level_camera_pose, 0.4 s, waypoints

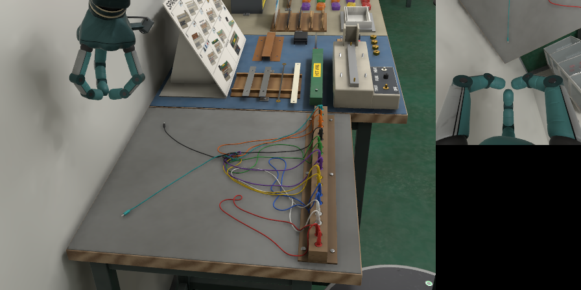R -220 416 815, -15 97 -18, 36 -12 -92, 13, tips 0 -15 136, 13 7 136, -13 8 136. Base. Camera 677, -3 54 84, 100 6 0
R445604454485597482536488408013t500500500i500500500m500500500 B500500500

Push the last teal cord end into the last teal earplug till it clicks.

R445628454485597482536488408013m499500500
